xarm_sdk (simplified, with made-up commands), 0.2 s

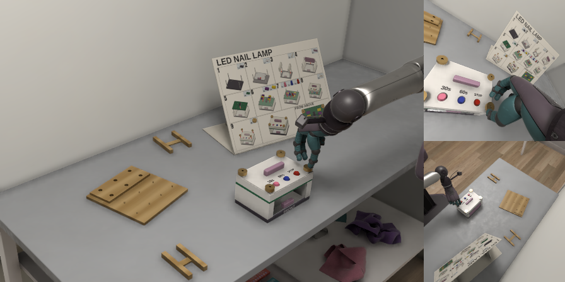R 459 86 125, 0 0 -100, 93 -37 0, 27, tips 14 26 124, 24 67 125, 6 69 126, -10 40 65, -22 40 58. Base. Camera -275 1161 891, 62 -61 -49, -69 -73 3
arm.set_servo_cartesian([458.6, 85.9, 124.8, -179.8, -0.1, 68.4])
arm.set_gripper_position(240)
arm.move_thumb(14.4, 25.9, 124.2)
arm.move_index(23.9, 67.5, 124.9)
arm.move_middle(5.7, 68.6, 125.6)
arm.move_ring(-9.7, 40.4, 64.7)
arm.move_little(-21.7, 39.7, 58.4)
base.move(0.0, 0.0, 0.0)

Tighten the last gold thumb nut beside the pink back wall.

arm.set_servo_cartesian([487.8, 95.8, 139.3, -179.8, -0.1, 56.9])
arm.set_gripper_position(238)
arm.move_thumb(14.6, 25.9, 124.2)
arm.move_middle(5.7, 69.1, 125.8)
arm.move_ring(-9.7, 40.5, 65.8)
arm.move_little(-20.8, 39.0, 59.7)
